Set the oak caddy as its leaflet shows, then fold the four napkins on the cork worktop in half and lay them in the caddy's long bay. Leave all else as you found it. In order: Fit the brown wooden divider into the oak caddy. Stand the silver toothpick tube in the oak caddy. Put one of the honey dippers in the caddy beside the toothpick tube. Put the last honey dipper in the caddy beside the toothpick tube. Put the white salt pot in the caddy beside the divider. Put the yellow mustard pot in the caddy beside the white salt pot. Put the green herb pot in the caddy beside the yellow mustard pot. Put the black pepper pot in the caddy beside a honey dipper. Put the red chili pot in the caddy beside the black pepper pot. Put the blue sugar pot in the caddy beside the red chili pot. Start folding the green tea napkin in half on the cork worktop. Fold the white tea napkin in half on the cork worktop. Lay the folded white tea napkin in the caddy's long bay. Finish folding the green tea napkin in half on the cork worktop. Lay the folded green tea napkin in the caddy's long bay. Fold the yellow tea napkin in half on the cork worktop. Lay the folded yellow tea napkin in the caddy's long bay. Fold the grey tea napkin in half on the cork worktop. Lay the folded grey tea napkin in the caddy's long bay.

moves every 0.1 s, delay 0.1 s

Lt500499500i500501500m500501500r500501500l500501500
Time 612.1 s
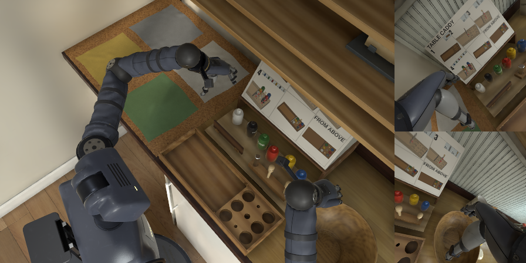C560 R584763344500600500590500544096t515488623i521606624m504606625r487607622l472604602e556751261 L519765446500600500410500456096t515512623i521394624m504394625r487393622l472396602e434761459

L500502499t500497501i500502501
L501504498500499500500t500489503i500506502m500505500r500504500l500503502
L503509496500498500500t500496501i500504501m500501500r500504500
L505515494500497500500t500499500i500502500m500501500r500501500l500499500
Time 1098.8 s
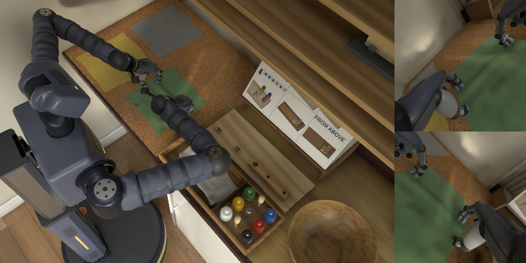C560 R484827459501600502564498577040t515519624i524574625m506574625r490540566l479539559e515764375 L452827498502600501414502450040t515481624i524425626m506426625r490460566l478461560e358763520

R500503500 L500504500
R500503500 L500503500
R500503500 L500502500
L500502500
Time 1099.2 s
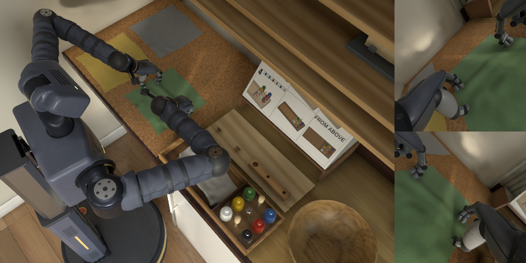C560 R484828459501600502564498577040t515519624i524574625m506574625r490540566l479539559e515765375 L452828498502600501414502450040t515481624i524425626m506426625r490460566l478461560e358763520

R500502500
Lt501500500
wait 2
Rt501503500i500499500m500498500 Lt501497500i500502500m500501500
Rt501510499i500496500m500495499r500500498l500500499 Lt501491499i499505499m500504499r500500498l501500498
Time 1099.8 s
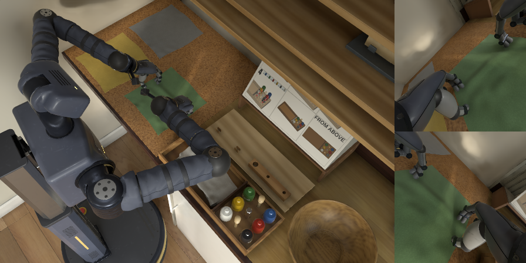C560 R484828459501600501564498577040t515519624i524574625m506574625r490540566l479539559e515765375 L452828498502600501414502450040t515481624i524426626m506426625r490460566l478461560e358763520

Rt502517497i499492499m500492498r500500497l500500497 Lt501486498i499508499m500506499r500500497
R501502500t502517497i499492499m500493498 Lt502486498m500506499l501500497
Rt501512497i499494499m500494499r500500497l501500497 Lt501488497i500506499m500506499r500500497l501500497
Rt500503500i500497500m500497500r500500497 L501501500500500500500t501494499m500503500r500500497
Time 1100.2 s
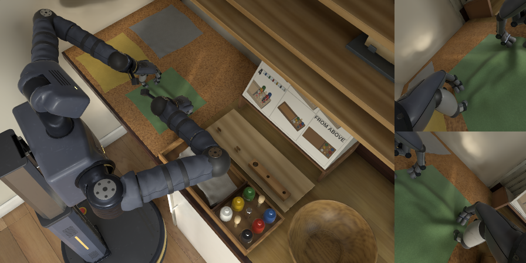C560 R484829459501600502564498577017t516535622i523567624m506566623r490540563l479539557e515765375 L452829498502600501414502450022t515470623i523433625m506432624r490460563l479461557e358763520

Rt499486503i501506501m500506502r500500502l500500502 Lt500499500i500502500r500500497l500500498
Ri501507501r500499503l500499503 Lt499504502i500500501r500500497l500500498
Rt499490502i501506501m500505501
Rt499492502i501502501r500500502l500500502 Lt500504501i500499500m500499501r499500500l501500500
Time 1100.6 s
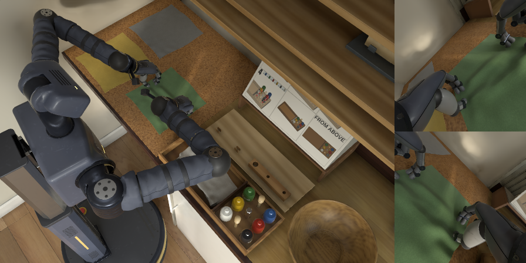C560 R484829459501600502564498577027t516529623i524572625m506570625r490539564l479538558e515765375 L452829498502600501414502450018t515468623i523435625m506434624r491460559l479461554e359763520

Rt499492501i500499500 Lt500506501i501497500m500497501r499499503l500500503
Rt499491502i500498500 Lt500508501i501495500m500496501r500500504
Rr500501501 Lt499509502i501496501l500501503
Rt498491501 Lt499510502i500497501m500496501r500500502l500500502
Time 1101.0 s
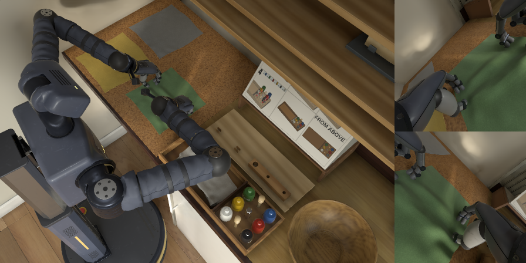C560 R484828459501600502564498577029t516526624i524570625m506570625r490540566l479539559e515765375 L452829498502600501414502450024t515470623i524431625m506432625r490460563l479461557e359763520

Rt499495501 Lt500508502i500501501m500499501r500500502l500500502
Rt500503500i499497500m500498500r500500499 Lt500508501i500501500r500500502
R500502500t500501500i500497500m500497500r499500500 L500502500t500504501i500503500m500502500r500500502l500500501
R501502501t500503500m500498500 L500502501t500497499i500503499m500502499r500500501
Rt500509498i500495499m500496499r500500498l500501498 L501502501t501491498i499505499m500504498r500499498l500499498
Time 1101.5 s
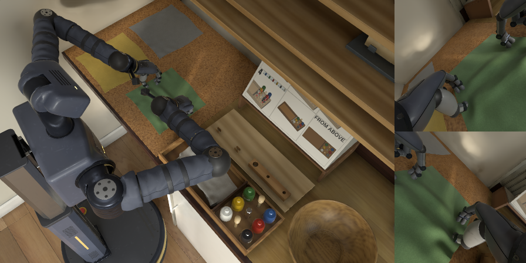C560 R484828459501600502564498577026t515527624i523568626m506569625r490540566l479539559e515765375 L452828498502600501414502450027t515474624i524432626m506431626r490460565l478461559e359763520

R502502502t500502500i500498500m500499500r501500500l501500500 L502502502t501485496i499507498m500506498r500500497l501499497
Rt501509498i499495499m500496499r500500499l500500499 Lt502481495i499507498m500507498r500500497
R503502502500500499500t502515496i499492498m500493498r500500497l500500497 L502501502t501486496i499506498m500506498r500500497l501499498
R502502502t502519494i499491497m500492497l501500497 L502500501t501492498i499505499m500505499r500500497l500500498
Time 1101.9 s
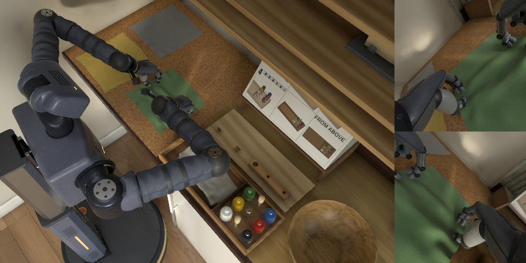C560 R484828460501600501564498577019t515530624i523563625m506565624r490540565l479539558e515765375 L453829498501600501414502450003t516457620i523440623m506438623r490460563l479460556e359763520

R502501502501500499500t501515495i499493498m500494498r500500497l501501497 L502500501500500499500t500496499i500504499m500504499r500500497l500500498
R501500502m500495499r500500497l501501498 Lt498514505i501493502m500495503r500500505l500501504
R501500501i500497500l500500498 L501499501t499508504i501496502m500497502r500500505l500501504
R501500501t500506498i500496499m500496499r500500497l500500498 Lt499511504m500498502r500500505l500501504
